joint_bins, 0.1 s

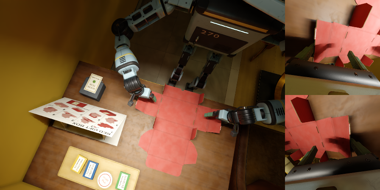R joints 69 51 -61 94 85 -78 30, 483 -259 75, -3 36 -93, 7 -93 -36, 105. L joints 88 47 -90 105 -96 61 -120, 456 153 77, 3 -37 -93, 7 -93 37, 105. Torso joints 475. Base. Camera 753 -183 1074, -27 -10 -96, -35 94 0

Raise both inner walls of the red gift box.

127 129 129 127 130 128 125 236 127 130 128 129 129 127 126 236 128 128 128 128
